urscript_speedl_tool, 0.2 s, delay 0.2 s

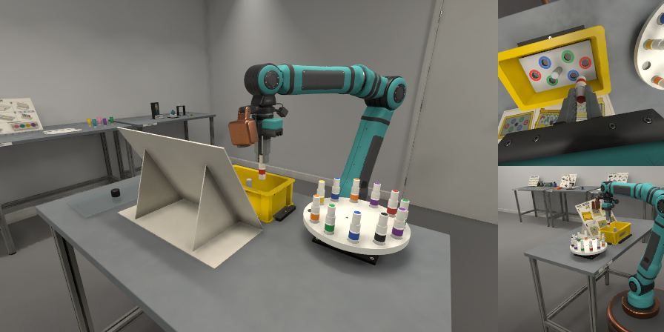R 40 215 730, 1 100 -1, 80 -1 -60, 15. Camera 386, 0 31 95, 100 0 0

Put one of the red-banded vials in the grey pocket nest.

speedl(in_tool([0.021, -0.218, 0.094, 0.00, 0.00, 0.00]), a=5)
rq_move(254)
